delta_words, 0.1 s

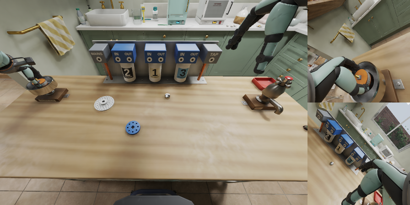R 183 97 209, 0 100 0, 0 0 100, 81, tips 13 -10 103, 18 89 104, 3 90 105. L -513 294 367, -1 100 1, 55 1 -83, 36, tips 13 -14 104, 18 -63 105, 4 -64 105. Camera 1223, 0 77 64, 100 0 0

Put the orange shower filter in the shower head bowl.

R away 1 tipaway 0 L right 1 down 12 tipaway 0 close 15t503473493i499519495m500510498
